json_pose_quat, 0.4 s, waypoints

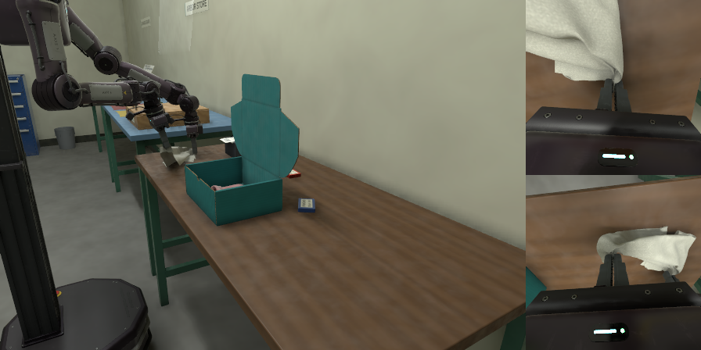R 405 -23 111, 25 3 -97, 0 100 3, 2. L 568 143 26, 5 -1 -100, 34 94 1, 4. Base. Camera 91 -1359 446, 45 83 -33, 88 -48 0
{"right": {"position": [0.405, -0.023, 0.111], "rotation": [0.124, 0.003, 0.992, 0.016], "gripper": 0.002}, "left": {"position": [0.568, 0.143, 0.026], "rotation": [0.025, 0.170, 0.985, 0.001], "gripper": 0.004}, "base": [0.000, 0.000, 0.000]}

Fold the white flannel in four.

{"right": {"position": [0.405, -0.023, 0.112], "rotation": [0.123, 0.004, 0.992, 0.016], "gripper": 0.000}, "left": {"position": [0.567, 0.143, 0.028], "rotation": [0.024, 0.170, 0.985, 0.002], "gripper": 0.000}}
